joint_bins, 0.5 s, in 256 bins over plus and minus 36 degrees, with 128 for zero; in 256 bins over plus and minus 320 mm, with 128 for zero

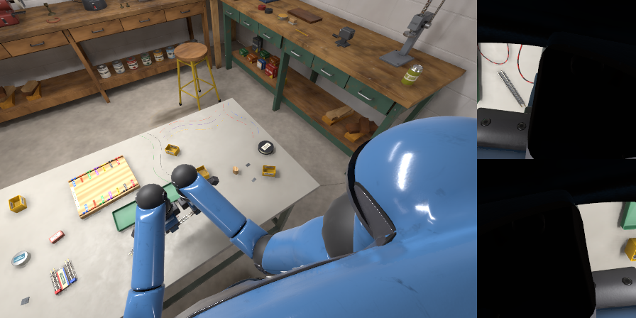R joints -22 9 103 0 -112 -78, 456 -68 101, 0 0 -100, 99 17 0, 15. L joints -27 9 103 0 -112 -53, 439 33 101, 0 0 -100, -99 -17 0, 15. Torso joints 745. Base. Camera 94 -38 843, 52 -31 -80, -51 -86 0

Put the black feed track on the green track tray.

128 128 127 129 128 128 100 128 128 128 128 128 128 25 128 128 128 128
